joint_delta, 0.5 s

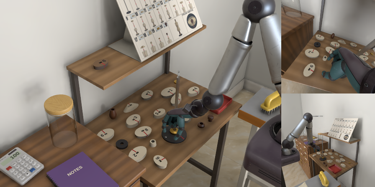R joints 14 41 28 132 11 -30 2, 455 139 108, 3 36 -93, 100 -9 0, 28, tips 15 17 124, 15 76 125, 6 43 74, -10 40 66, -21 39 59. Torso joints 664. Base. Camera -146 976 1070, 54 -59 -60, -74 -67 0

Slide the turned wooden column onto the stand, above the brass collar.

R302522369278703640444501t500500500i500500500m500500500r500500500l500500500 B500500500
